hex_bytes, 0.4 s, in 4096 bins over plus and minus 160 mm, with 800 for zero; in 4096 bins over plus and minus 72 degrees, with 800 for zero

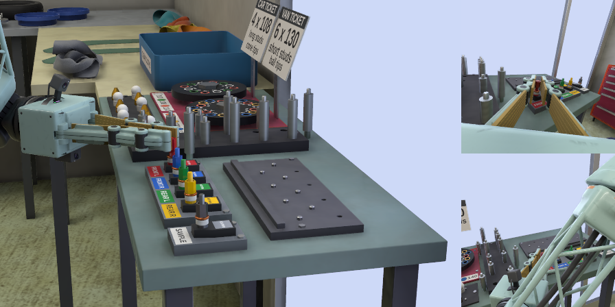R -112 341 1194, 91 0 -41, -41 0 -91, 14. Camera 1208, 0 29 96, 100 0 0

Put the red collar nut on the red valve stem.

783802807800800800F14
